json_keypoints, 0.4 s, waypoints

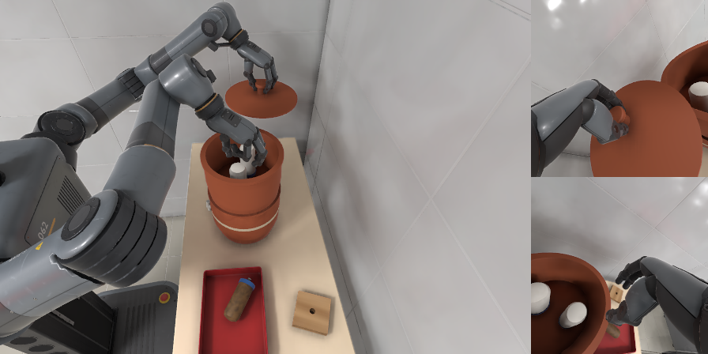R 529 81 426, 1 1 -100, 87 -50 0, 53, tips 16 12 124, 27 81 124, 6 81 124, -13 40 66. L 631 376 429, 8 -5 -100, -87 49 -10, 19, tips 15 -29 123, 25 -65 125, 6 -65 125, -14 -58 121. Camera 470 -431 908, 15 66 -74, 98 -20 2
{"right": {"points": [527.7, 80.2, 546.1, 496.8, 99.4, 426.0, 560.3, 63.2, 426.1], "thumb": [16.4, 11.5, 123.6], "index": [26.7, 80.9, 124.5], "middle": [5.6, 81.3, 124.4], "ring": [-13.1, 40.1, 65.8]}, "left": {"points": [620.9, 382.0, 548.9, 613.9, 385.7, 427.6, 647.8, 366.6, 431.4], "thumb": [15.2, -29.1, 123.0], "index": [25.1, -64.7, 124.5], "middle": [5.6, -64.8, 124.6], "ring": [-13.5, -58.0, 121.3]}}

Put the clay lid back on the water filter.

{"right": {"points": [543.2, -9.3, 541.3, 512.2, 9.5, 421.2, 575.6, -26.3, 421.3], "thumb": [16.3, 11.4, 123.2], "index": [26.6, 81.3, 124.5], "middle": [5.6, 81.2, 124.4], "ring": [-13.4, 40.1, 65.8]}, "left": {"points": [576.2, 288.2, 554.7, 575.4, 289.0, 434.0, 598.9, 280.9, 436.4], "thumb": [22.2, -65.1, 107.0], "index": [23.2, -40.1, 115.0], "middle": [4.6, -49.2, 118.0], "ring": [-13.7, -57.9, 121.3]}}
